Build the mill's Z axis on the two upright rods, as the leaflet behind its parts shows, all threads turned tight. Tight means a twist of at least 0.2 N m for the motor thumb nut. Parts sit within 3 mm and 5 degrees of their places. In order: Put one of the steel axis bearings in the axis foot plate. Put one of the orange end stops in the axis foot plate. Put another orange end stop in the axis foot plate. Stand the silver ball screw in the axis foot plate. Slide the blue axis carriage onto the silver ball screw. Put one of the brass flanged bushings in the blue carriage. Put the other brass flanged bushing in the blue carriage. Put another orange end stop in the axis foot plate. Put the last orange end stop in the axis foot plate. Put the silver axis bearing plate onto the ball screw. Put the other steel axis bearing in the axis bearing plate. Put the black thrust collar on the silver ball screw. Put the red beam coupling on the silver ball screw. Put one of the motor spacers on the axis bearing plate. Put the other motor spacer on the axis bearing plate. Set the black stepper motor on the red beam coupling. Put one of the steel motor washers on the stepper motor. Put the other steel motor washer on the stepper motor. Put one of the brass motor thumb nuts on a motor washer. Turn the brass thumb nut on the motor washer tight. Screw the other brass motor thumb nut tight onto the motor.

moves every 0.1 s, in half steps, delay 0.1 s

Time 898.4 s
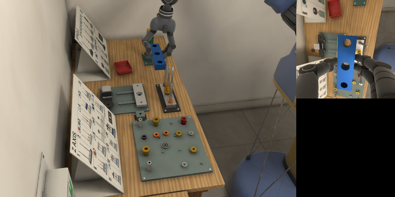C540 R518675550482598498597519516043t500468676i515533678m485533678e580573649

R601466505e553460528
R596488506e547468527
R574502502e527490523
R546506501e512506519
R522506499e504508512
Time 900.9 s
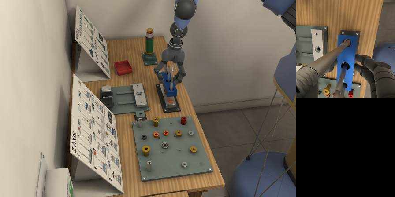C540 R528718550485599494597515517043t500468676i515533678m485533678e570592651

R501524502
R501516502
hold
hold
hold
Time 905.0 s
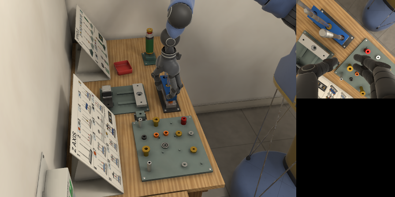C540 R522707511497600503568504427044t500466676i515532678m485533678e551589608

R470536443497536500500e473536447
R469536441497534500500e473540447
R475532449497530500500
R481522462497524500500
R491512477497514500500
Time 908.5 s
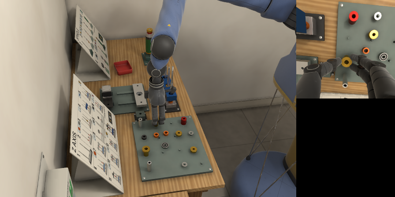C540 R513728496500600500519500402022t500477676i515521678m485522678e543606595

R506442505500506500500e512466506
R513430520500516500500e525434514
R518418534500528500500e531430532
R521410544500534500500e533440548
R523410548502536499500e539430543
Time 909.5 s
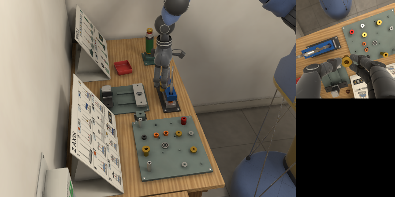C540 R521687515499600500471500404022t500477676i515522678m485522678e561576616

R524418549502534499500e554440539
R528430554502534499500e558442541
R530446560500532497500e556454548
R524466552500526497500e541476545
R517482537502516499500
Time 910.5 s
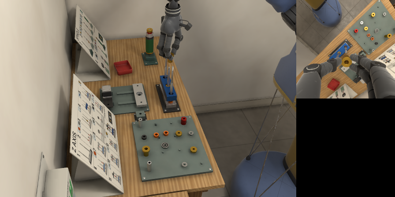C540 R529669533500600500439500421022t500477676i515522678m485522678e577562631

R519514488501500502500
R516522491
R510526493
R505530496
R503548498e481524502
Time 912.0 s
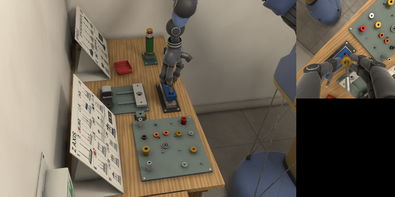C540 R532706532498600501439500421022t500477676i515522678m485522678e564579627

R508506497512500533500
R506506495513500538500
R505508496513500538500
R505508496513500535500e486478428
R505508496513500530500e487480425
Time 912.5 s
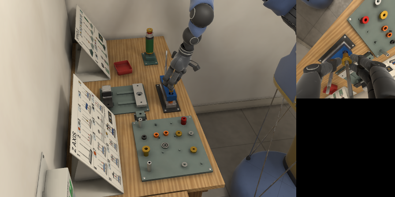C540 R532709531469594510441489420021t500477676i515522678m485520677e562573614

R502512496509500518500e487496450
R501516494i500492498m500499500e487510482
R500512497500492500500e493514508
R500506500500486500500
R500504500500484500500
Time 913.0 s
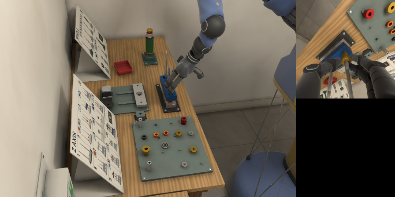C540 R532712531458590513445487417020t500477676i515521678m485518677e560573608

R500502497500488500500
R500504497500504500500
R499504496500522500500
R500504493500532500500
R501502494500530500500
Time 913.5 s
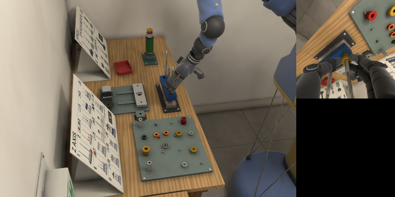C540 R532713531458590515442486419020t500476676i515521678m485518677e558574605

R500502497500508500500e496502491
R500502500500488500500
R500500500500486500500
hold
hold
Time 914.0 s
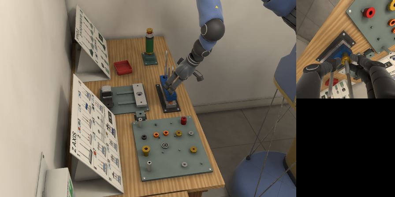C540 R532714531458590515441486421020t500477676i515521678m485518677e558574604

R500502497
R499508498
R500512500
R500510500t500507498i500495498m500501500
R500506500t500502499i500498499m500501500
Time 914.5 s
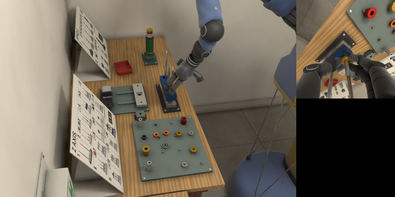C540 R532716531458590515441486421020t500477676i515521678m485518677e557576604

Rt500499500i500501500
Rt500498500i500502500m500502500
Rt500497500i500503500m500503500
Rt500496500i500504500m500505500
Rt500494500i500507500m500508501
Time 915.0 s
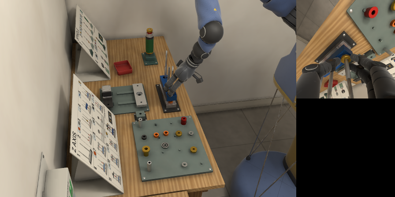C540 R532717531458590515441486421026t500474676i515524678m485520677e557576604

Ri500505500m500508501
hold
Rt500498501
hold
hold
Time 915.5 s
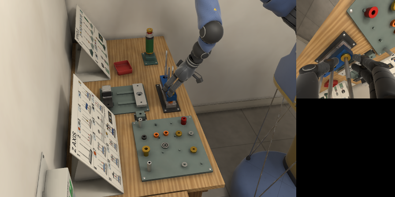C540 R532717531459590515441486421038t500468676i515529678m485528678e557576604

Rt500501500m500501500
R505494494
R515488486
R525480474
R535472459e505478464
R523474441499496496500t500497500i500504500m500503500e503484460
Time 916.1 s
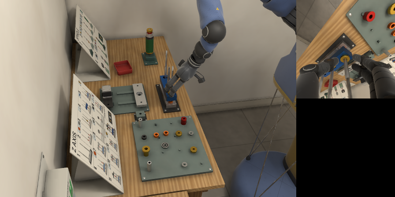C540 R535714528458590515441486421038t500468677i515529678m485529678e558573599

R496486424497492490500e493504473
R467498412494488485500t500498500i500503500e483522480
R453506410494486482500e479530478
R449506408494486482500e477534472
R450506405494486485500e477536465
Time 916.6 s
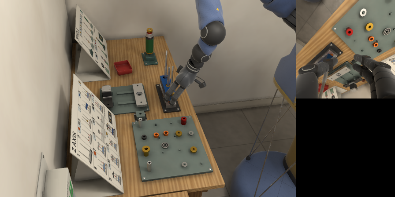C540 R531713507468594510447491416044t500466677i515533678m485532678e554577589

R451506407494486485500e477534459
R451506407494484485500e479536451
R450506405495484484500e480536443
R451506407496486485500e481536434
R451506407496486485500e484538428
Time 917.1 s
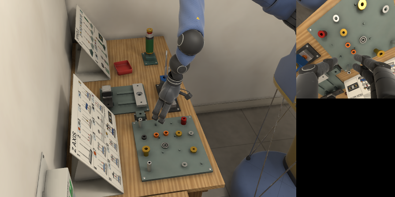C540 R518715482483599503457496410044t500466677i515533678m485532678e550585574

R449506408496486485500e487538422
R450506410496486485500e490540416
R454504415498488487500e494538412
R463504430497490490500e497534422
R476502451498492494500e500524443
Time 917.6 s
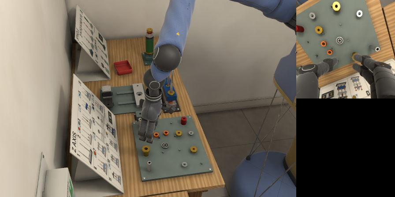C540 R505717458498600501468500405044t500466677i515533678m485532678e548593551

R488500474
R497498490500498500500
hold
hold
R502498499
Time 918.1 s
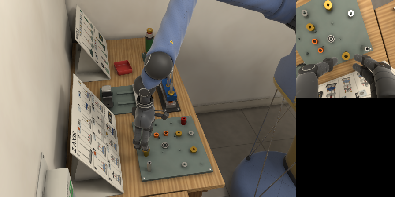C540 R503718453500600500471500404044t500466677i515533678m485532678e549594547

R502506499
R503522500
R504536502
R504546502
R503544500
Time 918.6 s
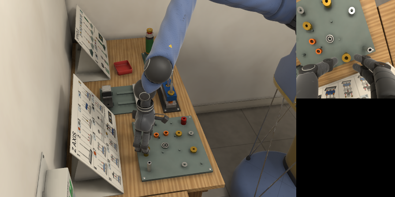C540 R503725453500600500471500404044t500466677i515533678m485532678e547599547

R502530499
R503514498
hold
hold
hold
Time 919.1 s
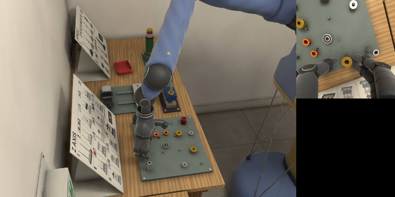C540 R503730453500600500471500404044t500466677i515533678m485532678e546602547

Rt500509500i500492500m500492500
R502498499t500512500i500488500m500489500
Rt500512500i500488500m500489500
Rt500511500i500488500m500489500
Rt500505500i500501500m500496500
Rt500502499i500498499m500499500
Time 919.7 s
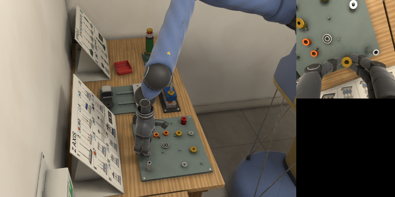C540 R503730453500600500471500404021t500478678i515521679m485521679e546602547

Rt500506497i500495498m500497498
Rt500508496i500492497m500494497
Rt500507497i500494498m500495498
Rt500507497i500493498m500494498
hold
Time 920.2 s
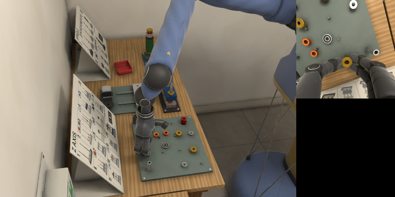C540 R503730453500600500471500404020t500479676i515521678m485521678e546602547

hold
R502482499t500508498i500493498m500494498e504494495
R503468500e507482500
R505452506500498500500m500493498e508474507
R506446518500494500500t500509497e509466518
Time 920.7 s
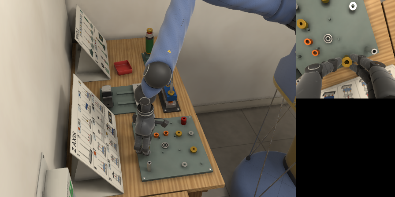C540 R503726454500600500471500404020t500479677i515521678m485521678e547598548

R511442544500482500500i500492498
R516446572500472500500t500510496i500491497m500492497
R520444590500466500500
R522444593500464500500e518444584
R524444592502462499500e522444581
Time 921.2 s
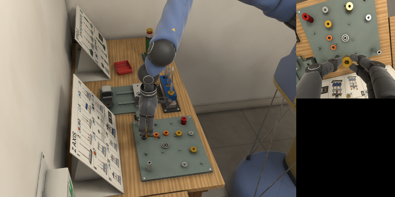C540 R506712470499600500492500400019t500479677i515521678m485521678e551583568

R522444593502462499500e527446580
R521444592502464499500e530450580
R522444593500464497500e534450579
R522444593500464497500
R520442594502464499500
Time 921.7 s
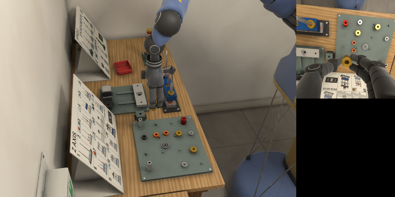C540 R511698496500600499525500403019t500479677i515521678m485521678e560568591

R520442594502462499500e534474587
R522444593502462499500e529488593
R522448593502464499500e536486588
R520448594502464499500e542480583
R522450596502464499500e536498593
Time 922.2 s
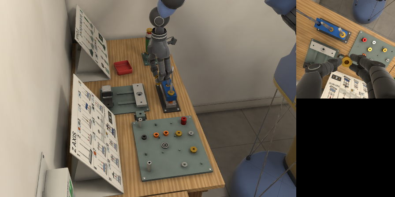C540 R516684521500600499556500417019t500479677i515521678m485521677e570562616

R523452598503464500500e536504593
R522458601503462500500e546498585
R521460599502464499500e554488577
R522464596502466499500e555490571
R520468587502468499500e551494565
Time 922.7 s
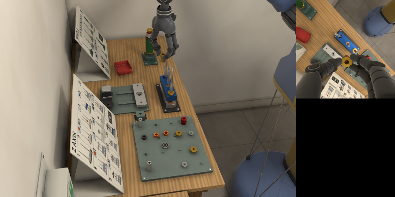C540 R521673548500600499580500440019t500479676i515521678m485521677e584560639

R514478566502476499500e537498547
R509484543503484500500
R506492518
hold
hold
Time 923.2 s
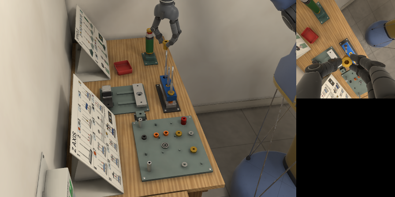C540 R524669561500600500589500454019t500479676i515521678m485521677e590559646

hold
R502496499
hold
R504500502
R507504510502500499500
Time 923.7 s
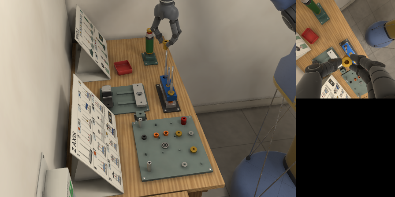C540 R524669561500600500589500454019t500479676i515521678m485521677e590559646

R509510516
R511516514
R509522508502500499500
R504526502
R502538499500500500500
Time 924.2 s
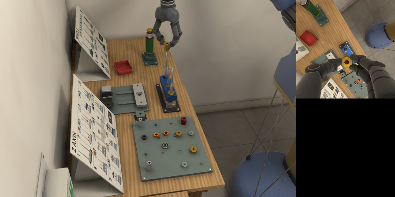C540 R525675564501600502589500454019t500479676i515521678m485521677e589562648

R502558499498500501500e480530510
R503574500e472550519
R504578499498500501500e463572527
R503570500e466568525
R503550500e480542517
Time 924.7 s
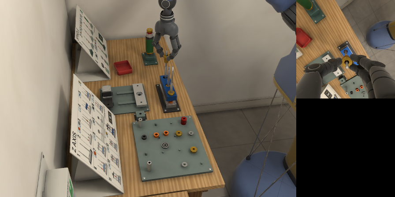C540 R525693565501600500589499454019t500479676i515521678m485521677e581575652

R503542498e485528506
R505550496e480538507
R503554498497500502500e481558522
R501538502490500503500e497562542
R504520505481500504500e520566570
